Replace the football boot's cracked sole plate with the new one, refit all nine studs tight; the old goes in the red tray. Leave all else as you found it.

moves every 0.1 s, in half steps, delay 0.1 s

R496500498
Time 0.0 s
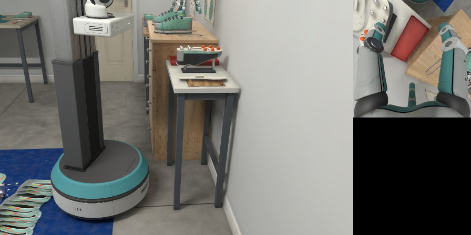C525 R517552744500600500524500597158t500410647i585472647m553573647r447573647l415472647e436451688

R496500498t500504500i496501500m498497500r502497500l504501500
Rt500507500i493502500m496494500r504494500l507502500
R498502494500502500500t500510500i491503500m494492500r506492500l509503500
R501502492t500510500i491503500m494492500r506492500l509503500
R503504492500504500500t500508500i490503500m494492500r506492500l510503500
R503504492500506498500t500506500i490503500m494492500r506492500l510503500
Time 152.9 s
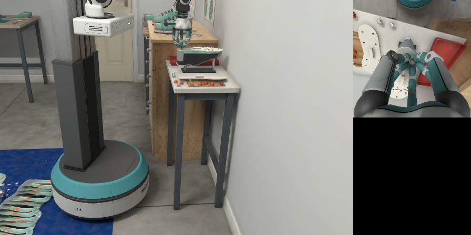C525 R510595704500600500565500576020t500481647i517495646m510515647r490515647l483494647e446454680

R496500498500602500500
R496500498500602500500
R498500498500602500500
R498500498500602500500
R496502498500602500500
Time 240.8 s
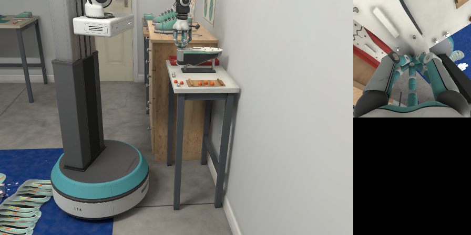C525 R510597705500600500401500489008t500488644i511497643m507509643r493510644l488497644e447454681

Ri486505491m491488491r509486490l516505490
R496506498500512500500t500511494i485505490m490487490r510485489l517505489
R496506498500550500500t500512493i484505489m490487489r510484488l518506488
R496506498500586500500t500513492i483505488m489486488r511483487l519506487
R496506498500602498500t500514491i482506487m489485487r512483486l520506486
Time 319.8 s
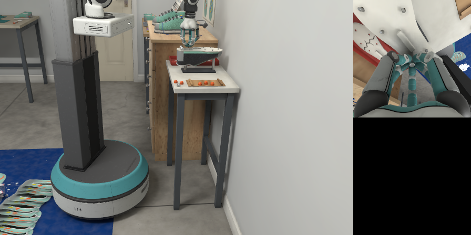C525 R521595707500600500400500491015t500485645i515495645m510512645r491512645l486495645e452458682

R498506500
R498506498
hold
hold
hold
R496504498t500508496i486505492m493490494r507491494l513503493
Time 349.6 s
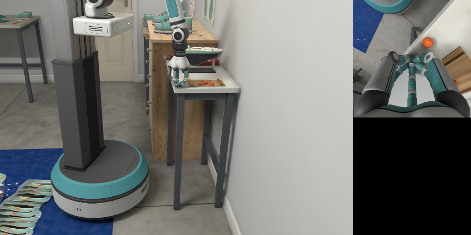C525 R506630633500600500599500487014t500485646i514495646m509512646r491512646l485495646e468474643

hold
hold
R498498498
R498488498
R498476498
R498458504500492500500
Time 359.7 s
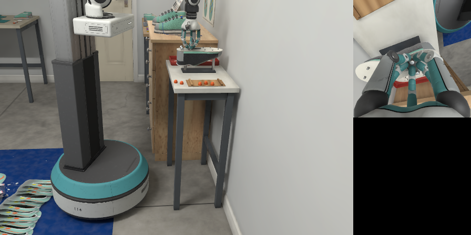C525 R522595696500600500454500589019t500482647i517494646m510514646r489514646l483494647e452457677

R498500498500398498500
R496502498500398498500
R496502498500398500500
R496502498500410500500
R498502498500448500500
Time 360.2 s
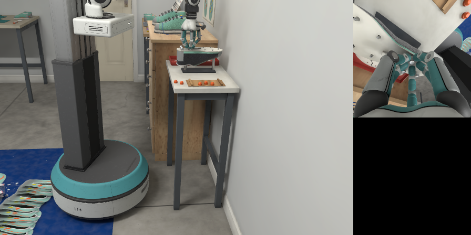C525 R522595696500600500401500513019t500482647i517494646m510514646r489514646l483494647e452457677

hold
hold
R496506498t500501500
R496510498500508498500t500504500i497501500m498497500r502497500l503501500
R496506498500544498500t500507497i492503496m495493496r505493496l509503496
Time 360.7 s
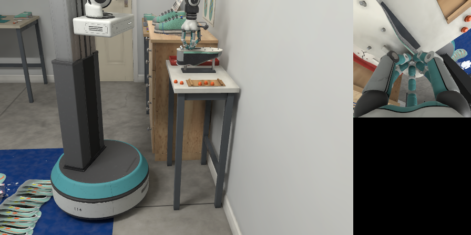C525 R522596696500600500400500500019t500483647i517494646m510514646r490514646l483494647e453457677

R498502498500582500500t500501500i499500500m500499500r501500500l501501500
R496502498502598500500t500503499i498501499m498498499r502498499l503501499
R496502498502602500500t500506497i494502497m496495497r504495497l507502497
R496502498500602500500m495494496l507501496
R496504498500602500500r503495497
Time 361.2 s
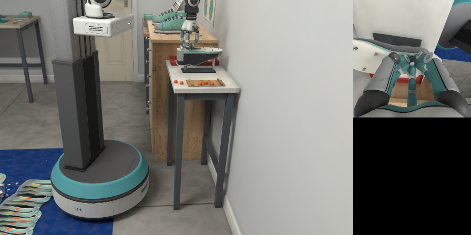C525 R522596696500600500430500571013t500486646i513495645m509512646r492512646l487496646e453457677

R496502498500602500500t500504498i496502498
R496502498500602502500
R496504498500602500500m496496498l505501498
R496504498500602500500m498498499
R496504498500602500500
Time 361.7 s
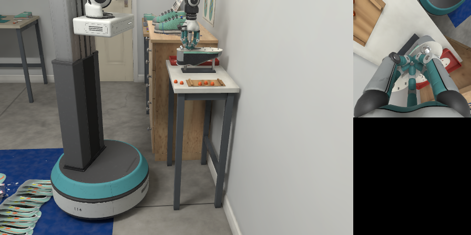C525 R522596696500600500519500598010t500487646i512496645m507510645r492511645l487496645e453457678

R498506498500602500500r502495497
R498506498500602500500
R496506498500602500500
R496506498500602500500
R496506498500602500500
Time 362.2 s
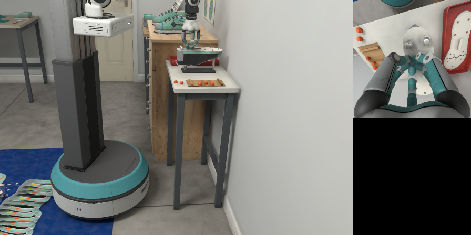C525 R522596696500600500595500531009t500487646i512496645m507510645r492511645l488496645e453458678

R496506498500602500500l505500497
R496506498500602500500t500504498
R496506498500602500500
R496506496500602500500
R496506496500604500500
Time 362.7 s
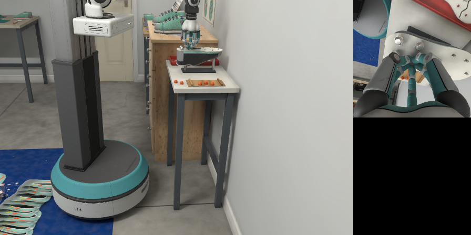C525 R522596696500600500580500440009t500487646i512496645m508510645r492510645l488496645e453458677

R496506498500604500500
R496506498500602500500
R496506498500602500500
R496506498500602500500
R496506498500602500500
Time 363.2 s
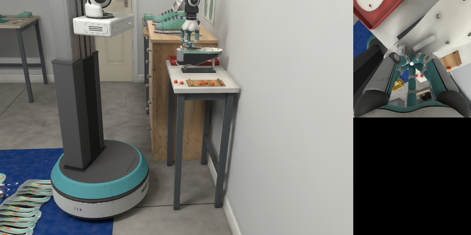C525 R522596696500600500504500400009t500487646i512496645m507510645r492510645l488496645e453458677

R496506498500602500500
R496506498500602500500
R496506498500602500500
R496504498500592502500t500503498i498501499m498499499r501497498l504501498
R496500498500554502500t500501500i499500500m499500500r500499500l501500500
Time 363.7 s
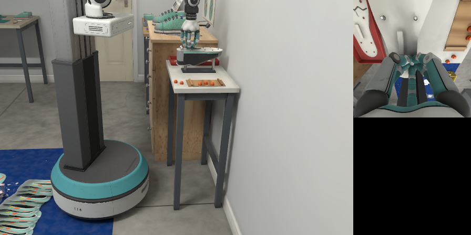C525 R522596696500600500421500439009t500487646i512496645m507510645r492510645l488496645e453458678

R496496498500508500500t500499500i501500500m500501500r500501500l499500500
R496496498500456498500i501500500m501501500r500501500
R496496498502416500500t500499500i501500500r499501500l499500500
R496496498500400500500t500499500
R498498498500398500500
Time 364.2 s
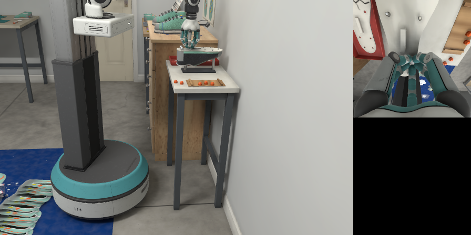C525 R522595696500600500440500420012t500486646i513496645m508511645r492511645l487496645e452457677

R498500498500398500500t500498500i502499501m501501501r499501501l498499501
R498502498500398500500t500498500i503499501m502502501r499502501
R496502498500398500500t500498501m502503502l497499501
R496500498502398500500r499502501
R498500498502398500500i501500501
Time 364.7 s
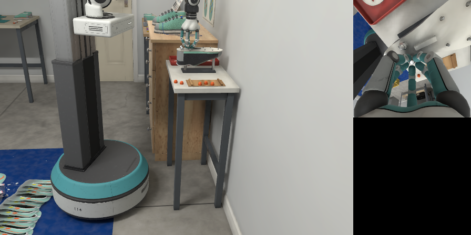C525 R522595696500600500532500405017t500483646i516495646m510513646r490513646l484495646e452457677

R498500498500398500500t500499500
R498500498500396500500
R496500498500396500500
R496500498500398498500
R498500498500398498500
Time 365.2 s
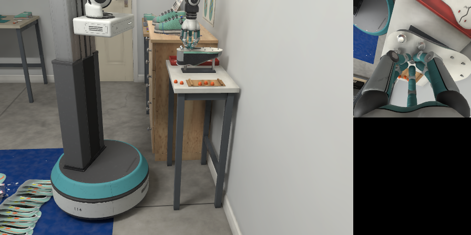C525 R522595696500600500599500483019t500482647i516495647m510514647r490514646l483494647e452457677

R498502498500398500500
R498502498500398500500
R496500498500398500500
R496500498500398500500
R496500500500398500500
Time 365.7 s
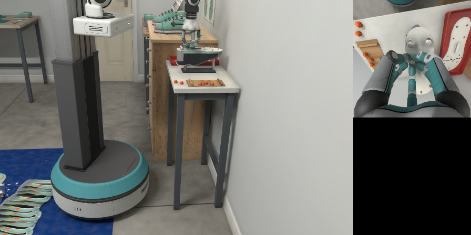C525 R522595696500600500576500564019t500482647i516495647m510514647r490514646l483494647e452457677

R498500500500398500500
R498500498500398500500
R496502498500398500500
R496502498500398498500
R498500498500398498500
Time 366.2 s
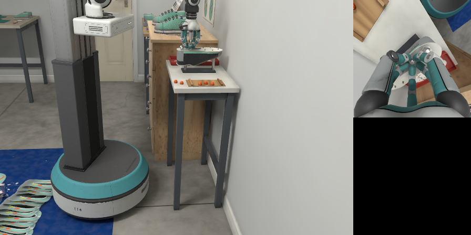C525 R522595696500600500490500600019t500482647i516495647m510514647r490514646l483494647e452457677

R498500498500398500500
R498500498500398500500
R496500498500398500500
R496500498500398500500
R496502498500398500500
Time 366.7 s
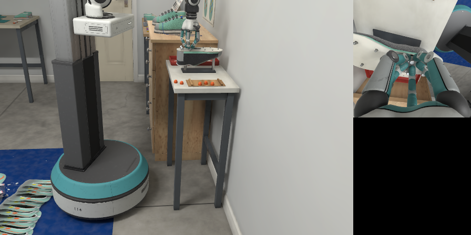C525 R522595696500600500412500548019t500482647i516495647m510514647r490514646l483494647e452457677

R498504498500410498500
R498502498500450498500
R496500498500484500500
hold
hold
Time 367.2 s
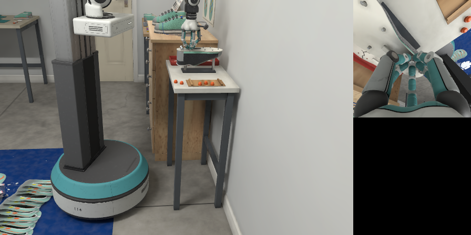C525 R522595696500600500400500498019t500482647i516495647m510514647r490514646l483494647e452457677

R498506500t500503500i497501500m499498500r501498500l502501500
R498510500502508500500t500503499i496501498m498497498r502497498l503501498
R498508498500544500500t500510495i485505492m491488492r509488492l514505492
R498504498500582500500t500500501i499500500m500501500r501499500l502501500
R496502498500600500500t500503498i495502497m497496497r503495497l505501498
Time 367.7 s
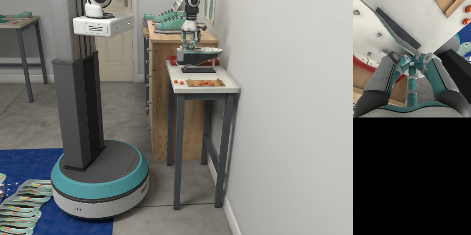C525 R522596696500600500402500521010t500487645i512496645m508510645r492511645l487496644e453458678

R496504498500604500500i495503497m497498499r501497499l502500499
R496506498500602500500t500504498i494503497m497497499l504500499
R496506498500602500500l504501499
R498506498500604500500l504501498
R498506498500604500500
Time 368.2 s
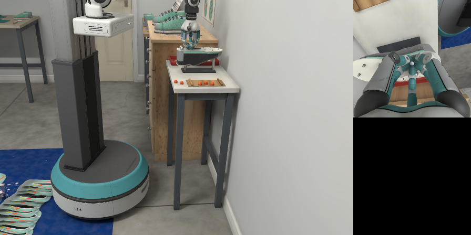C525 R522596696500600500461500592009t500487645i512496646m508510645r493510645l488496645e453458677

R498506498500602500500l504500498
R498506498500602500500
R498506498500604500500m497498498
R496506498500604500500i494503496
R496506498500602500500
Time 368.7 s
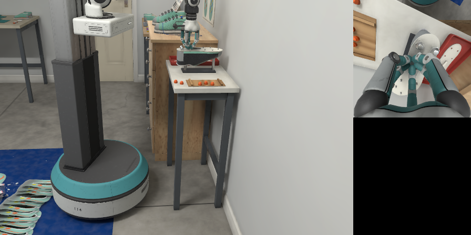C525 R522596696500600500562500578009t500487645i512496646m508509645r493510645l488496645e453458677

R498506498500602500500m497498499
R496506498500602500500
R496506498500604500500
R496506498500604500500
R496506496502602500500
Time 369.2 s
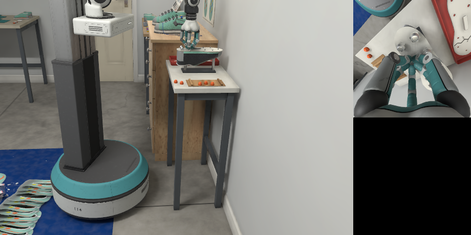C525 R522596697501600500600499502009t500487645i512496645m507509645r493510645l488496645e453458678

R496506496502602500500
R496506498500604502500
R496506498500604502500
R496506498500602500500
R496506498500602500500
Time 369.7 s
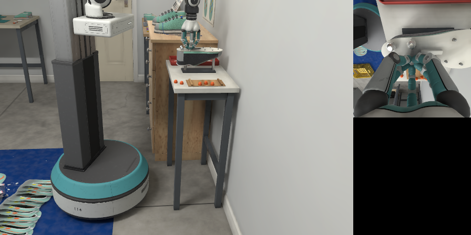C525 R522596696500600500559500419009t500487645i512496645m507509645r492510645l488496645e453458678

R496506498502604500500
R496506498502604500500
R496506498500602500500
R496506498500602500500
R496506498500602500500
